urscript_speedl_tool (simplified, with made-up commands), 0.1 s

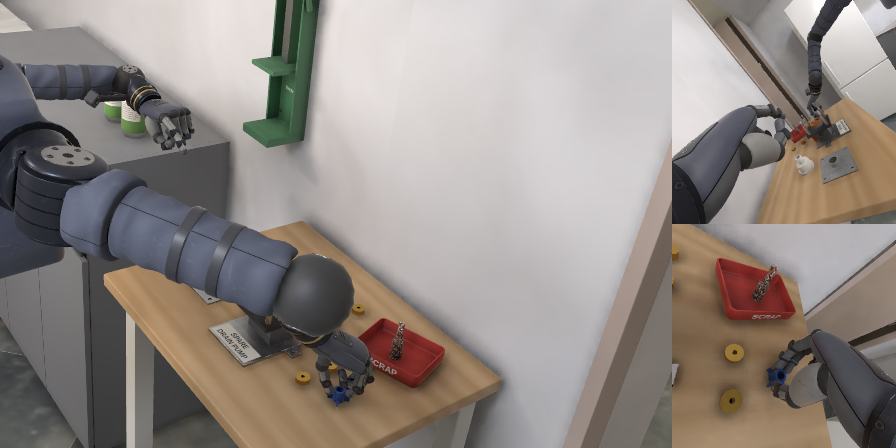R 120 932 1073, 0 100 0, 99 0 17, 17, tips 15 31 124, 24 63 125, 6 64 125, -10 40 66, -21 39 59. L -231 758 1515, 43 77 -47, -52 64 57, 0, tips 32 -78 95, 29 -109 121, 6 -40 64, -10 -38 59, -22 -37 55. Camera 958, 6 50 86, 99 -12 0

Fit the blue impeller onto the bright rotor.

right: speedl(in_tool([0.000, 0.000, 0.000, 0.00, 0.00, 0.00]), a=5)
right: rq_move(255)
right: set_thumb([0.000, 0.038, -0.016])
right: set_index([-0.004, -0.025, -0.005])
right: set_middle([0.000, -0.025, -0.006])
right: set_ring([0.000, 0.000, 0.000])
right: set_little([0.000, 0.000, 0.000])
left: speedl(in_tool([0.000, 0.000, 0.000, 0.00, 0.00, 0.00]), a=5)
left: rq_move(255)
left: set_thumb([0.000, 0.000, 0.000])
left: set_index([0.000, 0.000, 0.000])
left: set_middle([0.000, 0.000, 0.000])
left: set_ring([0.000, 0.000, 0.000])
left: set_little([0.000, 0.000, 0.000])
